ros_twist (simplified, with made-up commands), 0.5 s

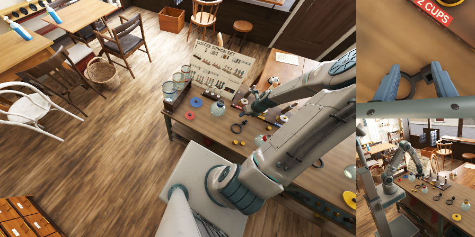R 520 4 841, 12 9 -99, 64 -77 1, 44. Base. Camera -23 183 1521, 39 23 -89, 52 -86 0

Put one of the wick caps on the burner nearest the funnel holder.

twist: {linear: {x: -0.114, y: -0.018, z: -0.010}, angular: {x: 0.12, y: -0.09, z: 0.71}}
gripper: {position: 0.044}
cmd_vel: {linear: {x: 0.000, y: 0.000}, angular: {z: 0.000}}
